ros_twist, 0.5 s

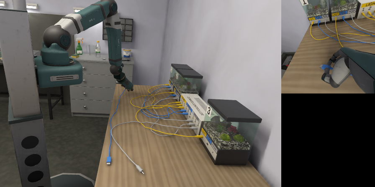R 541 228 36, 21 73 -65, 67 -59 -45, 4, tips 18 33 107, 18 59 109, 6 45 62. Base. Camera -91 -897 491, 53 77 -35, 84 -54 8

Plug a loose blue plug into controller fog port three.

twist: {linear: {x: 0.076, y: -0.050, z: 0.003}, angular: {x: 0.04, y: 0.84, z: -0.79}}
gripper: {position: 0.000}
thumb: {thumb_x: 0.002, thumb_y: 0.012, thumb_z: -0.010}
index: {index_x: 0.003, index_y: -0.012, index_z: -0.012}
middle: {middle_x: 0.000, middle_y: 0.000, middle_z: 0.000}
cmd_vel: {linear: {x: 0.000, y: 0.000}, angular: {z: 0.000}}
